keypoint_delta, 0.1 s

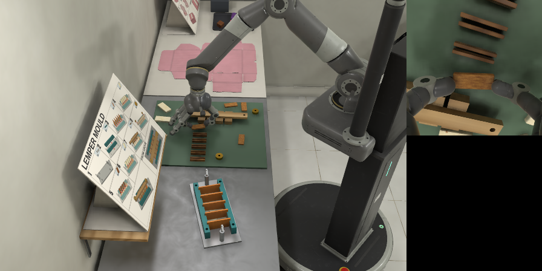R -45 1234 1404, -2 100 0, -98 -2 -18, 48, tips 0 -38 160, 30 114 166, 0 34 162, -30 111 167. Base. Camera 1269, -1 68 74, 100 2 0

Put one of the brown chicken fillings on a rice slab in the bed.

R500474491487500497515501502t500506498i500499501m500493497r500494504 B500500500
